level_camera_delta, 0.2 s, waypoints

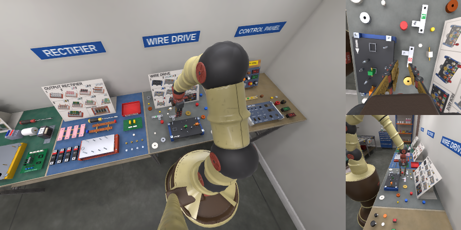R 38 776 478, 1 100 -1, -35 1 94, 30. Base. Camera 1730, 0 86 51, 100 0 0

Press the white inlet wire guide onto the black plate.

R472514545501491501500 B500500500
